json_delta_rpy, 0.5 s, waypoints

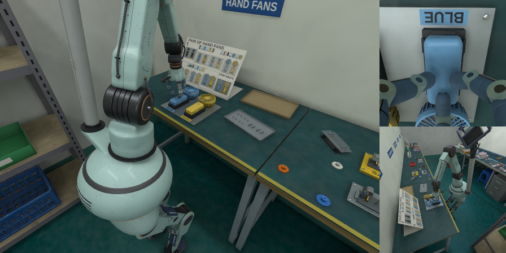R 340 183 73, 6 -1 -100, 49 87 2, 19, tips 0 -18 147, 15 8 146, -15 9 146. Base. Camera -263 -483 572, 56 54 -63, 70 -72 0

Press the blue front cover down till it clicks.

{"arm": {"position": {"x": -1.0, "y": 0.2, "z": -10.7}, "rotation": {"roll": 0.3, "pitch": 3.2, "yaw": -0.3}, "grip": 0.14, "thumb": {"thumb_x": 0.0, "thumb_y": 0.5, "thumb_z": 0.0}, "index": {"index_x": 0.4, "index_y": 0.1, "index_z": 0.2}, "middle": {"middle_x": 0.0, "middle_y": -0.1, "middle_z": 0.3}}, "base": {"forward": 0.0, "left": 0.1, "turn_left": 0.0}}
